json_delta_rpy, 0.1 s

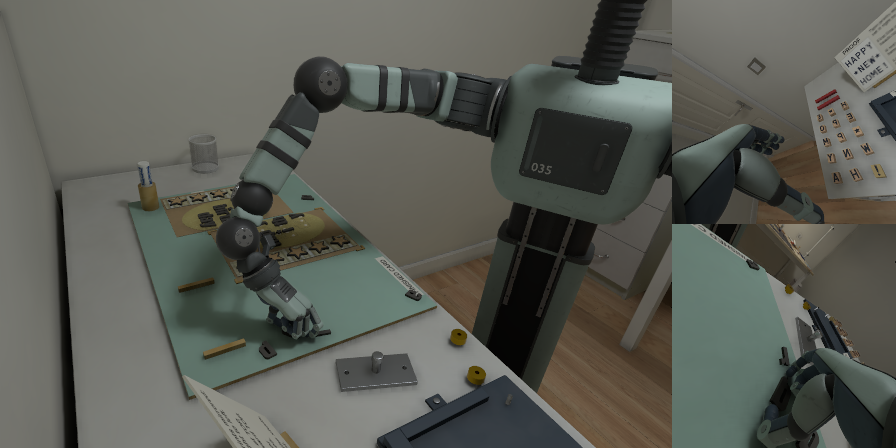R 473 -329 8, 0 0 -100, -11 99 0, 28, tips 13 11 91, 13 67 91, 6 36 62, -8 34 55. L 504 295 347, 0 0 -100, -100 0 0, 81, tips 13 10 103, 18 -89 104, 3 -89 105, -11 -90 102. Base. Camera 957 21 584, -75 -43 -50, -52 85 5

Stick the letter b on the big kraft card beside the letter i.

{}
